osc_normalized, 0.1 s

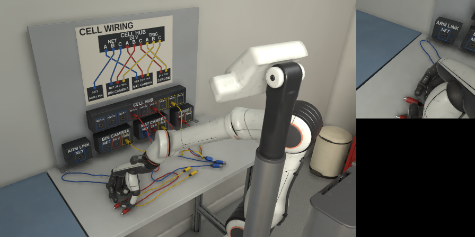R 433 231 0, -18 39 -90, 98 18 -12, 7, tips 25 46 154, 25 87 156, 9 61 105, -14 57 94, -30 56 84. Base. Camera -317 573 772, 69 -55 -47, -62 -79 1

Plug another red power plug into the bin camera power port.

[0.000, 0.000, 0.000, 0.000, 0.000, 0.000, 0.93, 0.002, 0.033, 0.006, 0.006, -0.037, 0.000, 0.000, 0.000, 0.000, 0.000, 0.000, 0.000, 0.000, 0.000, 0.000, 0.000, 0.000, 0.000]
